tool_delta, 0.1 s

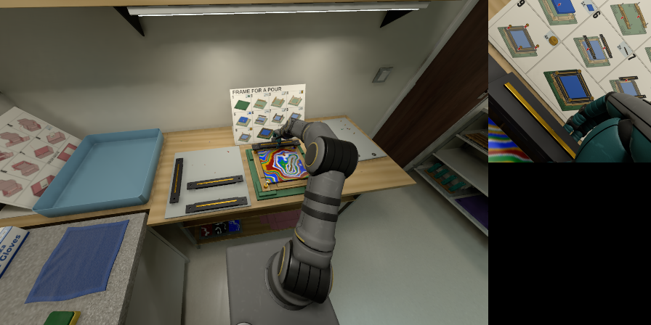R 170 579 642, 0 100 3, -17 -3 98, 32, tips 14 17 104, 17 60 106, 3 61 105. Base. Head -9 49. Camera 653, 0 75 66, 100 0 0

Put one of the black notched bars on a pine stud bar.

R499500516500500500486t501512498i500492498m500497499 B500500500 E500499
